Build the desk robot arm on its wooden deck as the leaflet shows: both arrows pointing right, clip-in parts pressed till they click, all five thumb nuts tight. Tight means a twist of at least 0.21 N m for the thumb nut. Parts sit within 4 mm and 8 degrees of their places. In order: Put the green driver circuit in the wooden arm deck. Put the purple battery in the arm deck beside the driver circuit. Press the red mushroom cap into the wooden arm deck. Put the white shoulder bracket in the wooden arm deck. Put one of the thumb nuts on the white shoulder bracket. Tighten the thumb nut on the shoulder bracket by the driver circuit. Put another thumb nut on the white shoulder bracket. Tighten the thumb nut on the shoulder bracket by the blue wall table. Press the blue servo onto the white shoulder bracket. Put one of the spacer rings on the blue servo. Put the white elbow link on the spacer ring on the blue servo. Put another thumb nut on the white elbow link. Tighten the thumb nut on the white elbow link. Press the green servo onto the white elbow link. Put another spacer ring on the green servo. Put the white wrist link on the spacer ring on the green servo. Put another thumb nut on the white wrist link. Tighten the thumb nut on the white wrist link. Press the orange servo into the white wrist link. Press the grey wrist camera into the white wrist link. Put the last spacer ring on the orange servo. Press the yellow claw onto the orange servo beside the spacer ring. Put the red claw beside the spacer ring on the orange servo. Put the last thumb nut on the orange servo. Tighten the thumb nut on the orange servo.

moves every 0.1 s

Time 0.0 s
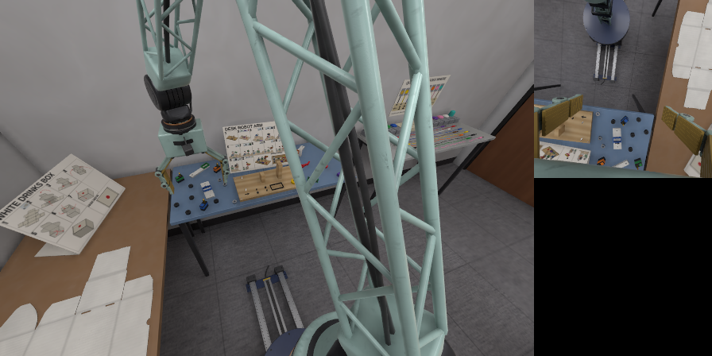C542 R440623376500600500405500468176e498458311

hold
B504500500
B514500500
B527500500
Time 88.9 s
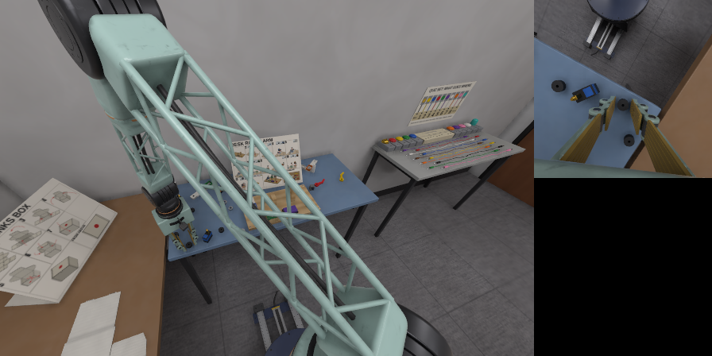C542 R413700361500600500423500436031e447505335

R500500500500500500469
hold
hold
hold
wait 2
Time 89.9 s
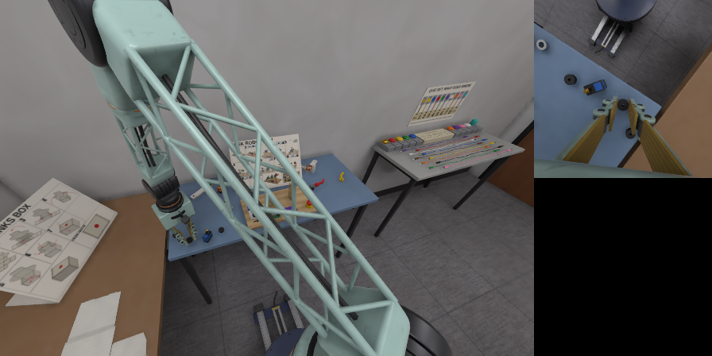C542 R415693366500600501430500428026e450501335

R514489538499477500500
R515492540500473500500
R517496537501470499500
R519496534502469499500
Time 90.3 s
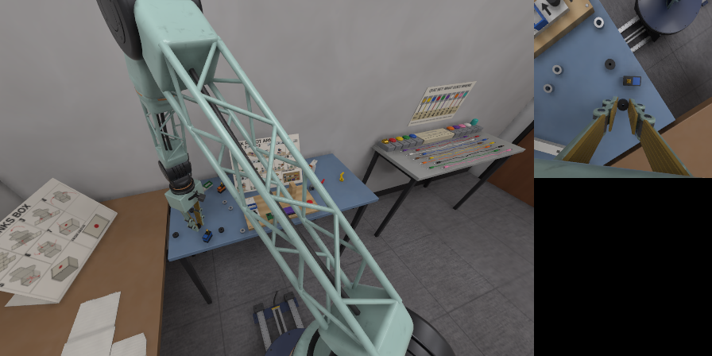C542 R422690382500600498465498406026e459500344

R522496530502469500500
R524496528501469500500
R524497526501469500500
R524497524501469499500
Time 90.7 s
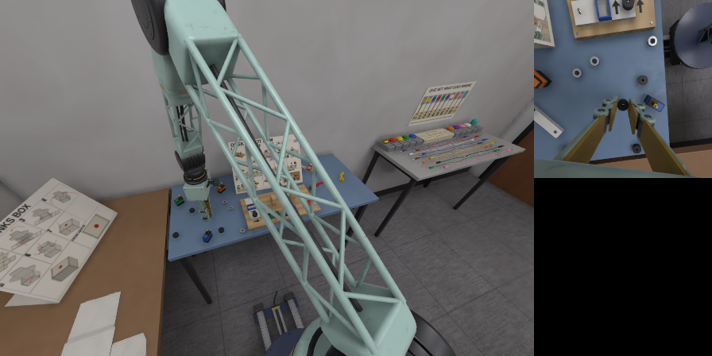C542 R432688394499600499511499401026e467500351

R526496522501468499500
R527496521501468500500
R527496521501468500500
R527496520501468499500
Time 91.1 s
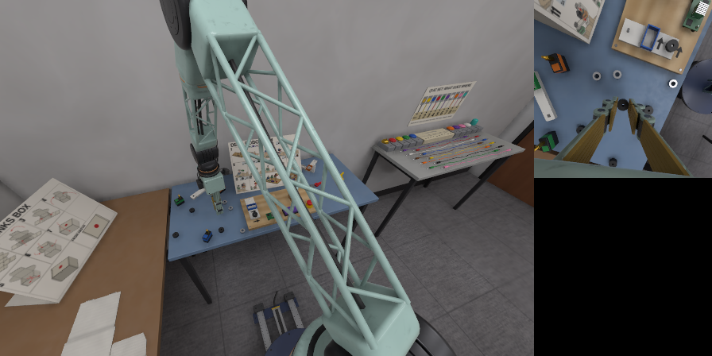C542 R443687403499600499556500417026e476499357

R528497519501468499500
R529497519501469499500
R529496520501469499500
R530496520501469499500
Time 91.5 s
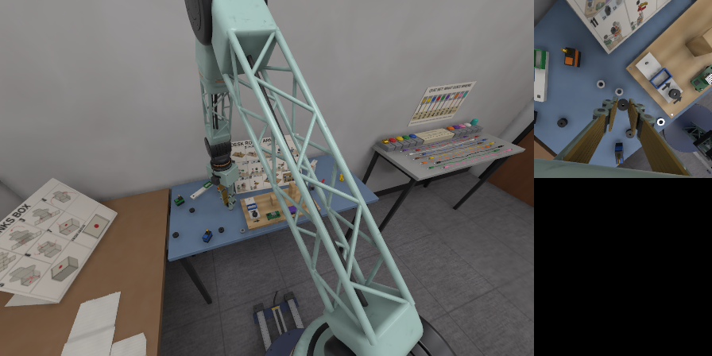C542 R455685412499600500588501452026e484498361

R532496521500469499500
R533497522500470499500
R535498523501471500500
R536500523501473500500
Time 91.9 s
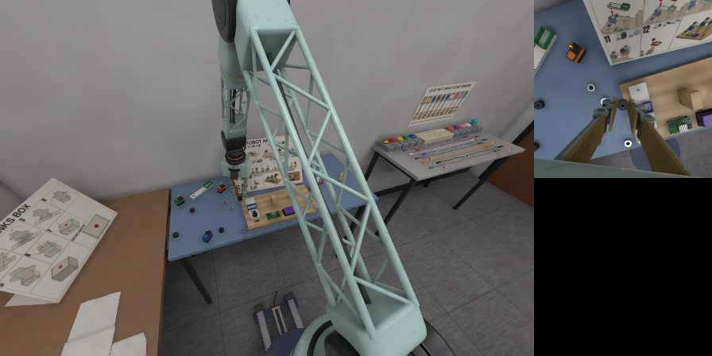C542 R470684421499600499600501494026e495498367

R532506520501478499500
R525512516501484499500
R514514509501491499500
R506509503501497499500
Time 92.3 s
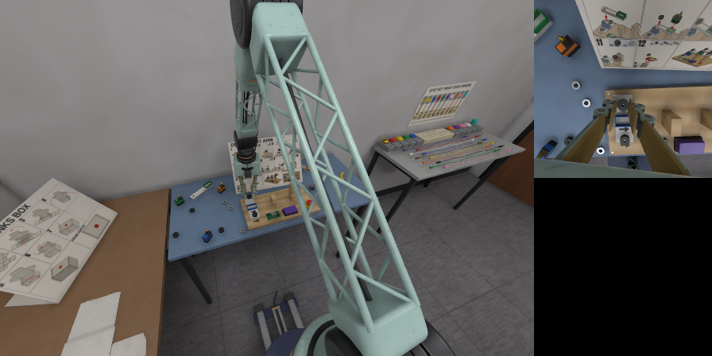C542 R478688427499600499599501515026e501501373

R500505500
hold
hold
hold
R500501500
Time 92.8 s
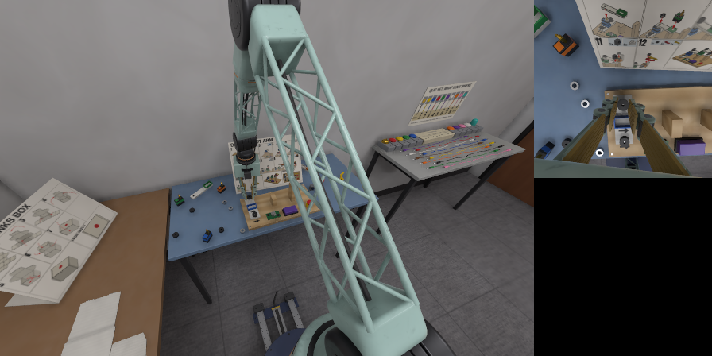C542 R478689427500600500599500515026e501502373

R500502500
R499504501
R499504501
R500505501
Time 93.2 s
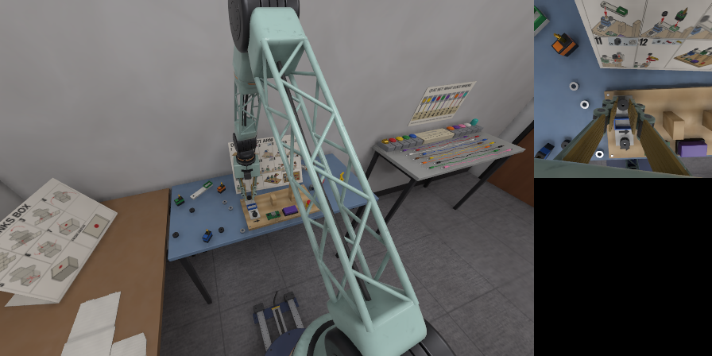C542 R478691427500600500599500514026e500503374

R500504500
R500505500
R500505500
R500505500
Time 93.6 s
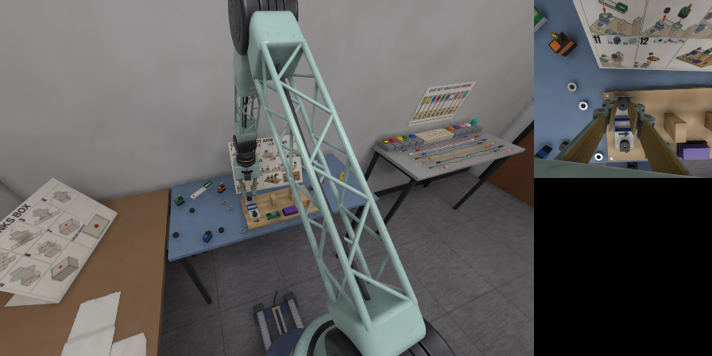C542 R478692427500600500599500514026e500504375

hold
hold
R500503499500517500500
R500503500500534500500
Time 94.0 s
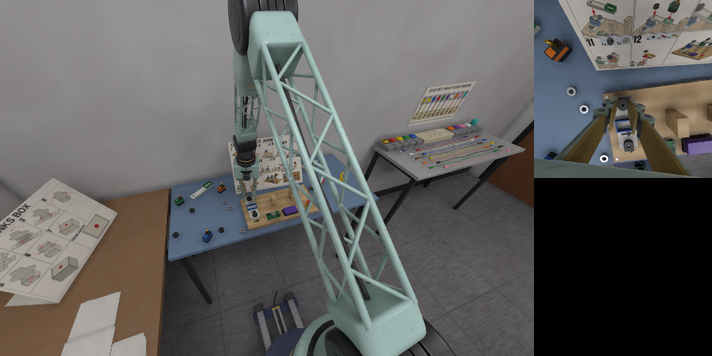C542 R478692427500600500600500498026e500504375

R500502500500542500500
R500502500500542500500
R500502500500542500500
R500502500500542500500
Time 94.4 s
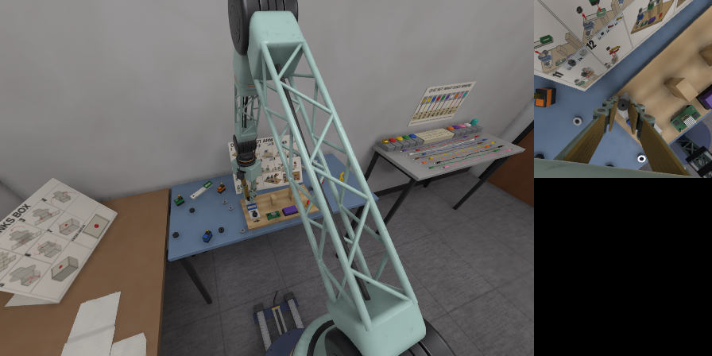C542 R478692427500600500580500440026e500504375

R500502500500543500500
R500502500500542500500
R500502500500542500500
R500502500500542500500
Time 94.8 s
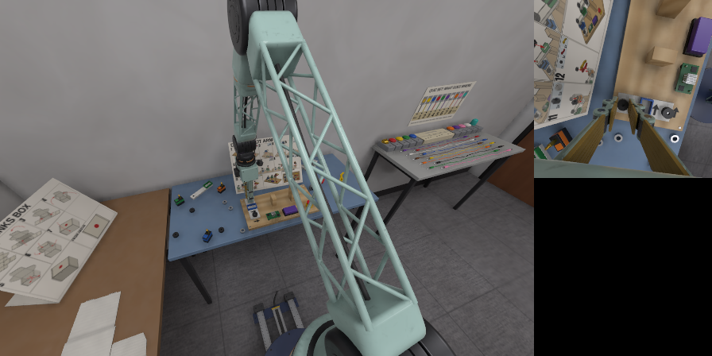C542 R478692427501600501530500405026e500504375

R500502500500542500500
R500502500500542501500
R500502500500542500500
R500502500500543501500
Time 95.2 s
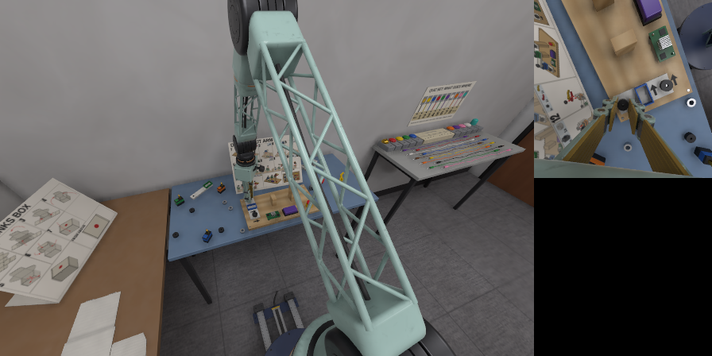C542 R478692427500600500469500405026e500504375

R500502500500543500500
R500502500500542500500
R500502500500542500500
R500502500500542501500
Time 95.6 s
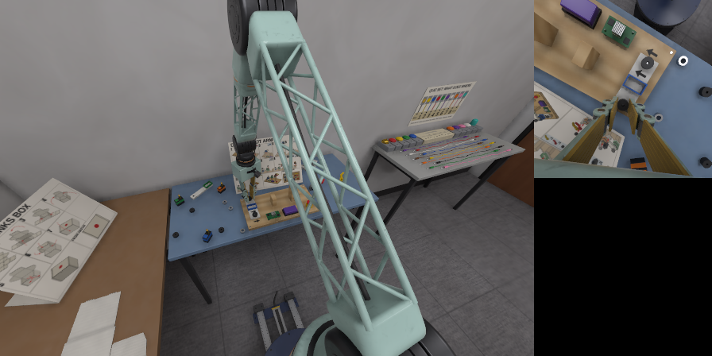C542 R478692427500600500419500441026e500504375

R500502500500542500500
R500502500500542500500
R500502500500542501500
R500502500500543500500
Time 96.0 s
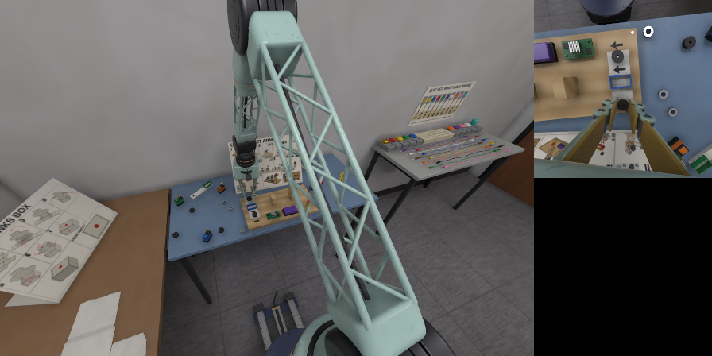C542 R478692427501600500400501500026e500504375

R500502500500542500500
R501502500500542501500
R500502500500542500500
R500502500500542500500
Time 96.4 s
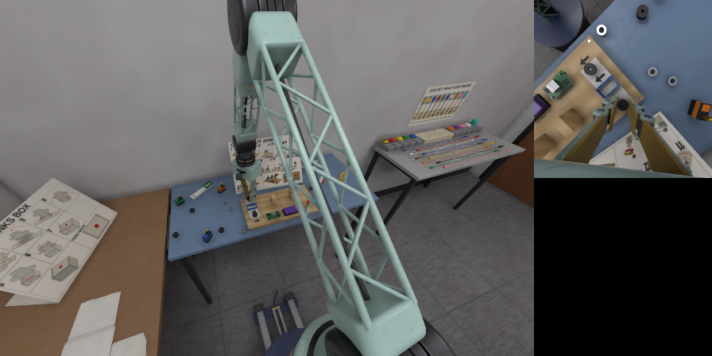C542 R478692427500600500419500558026e499504375

R500502500500542500500
R501502500500542500500
R501502500500542501500
R501502500500542500500
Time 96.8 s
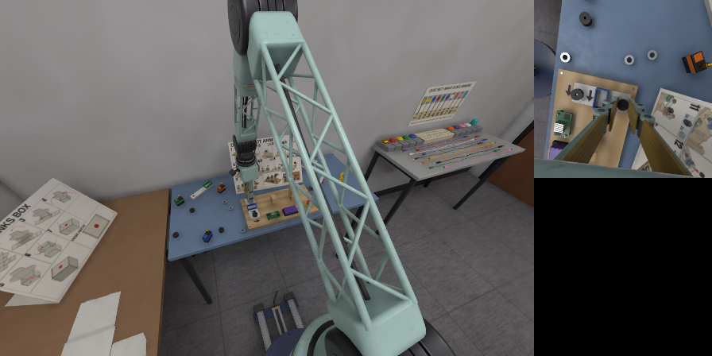C542 R478693427500600500468500595026e500504375

R500502500500543500500
R500502500500542500500
R500502500500542500500
R500502500500542500500
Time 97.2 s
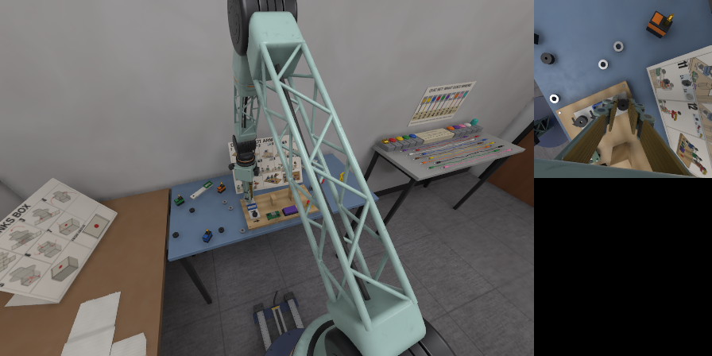C542 R478693427500600500529500596026e500504375

R500502500500542500500
R500502500500543500500
R500502499500543500500
R500502500500533500510
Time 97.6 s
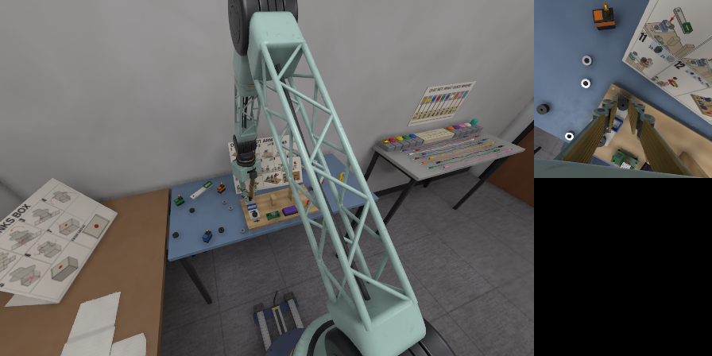C542 R478693427500600500579500561026e500504375

R500502499500516499500
R500502499500504500500
hold
hold
